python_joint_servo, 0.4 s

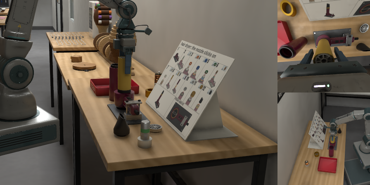R joints 2 9 -20 114 3 58 -2, 442 -141 168, -1 0 -100, -36 -93 0, 72. Torso joints 423. Base. Camera -388 -1275 471, 60 75 -27, 79 -62 3
arm.servo_j([0.029, 0.150, -0.354, 1.987, 0.056, 1.018, -0.037])
arm.gripper.move(0.072)
torso.move(0.423)
base.move(0.000, 0.000, 0.000)

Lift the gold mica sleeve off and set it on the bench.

arm.gripper.move(0.048)
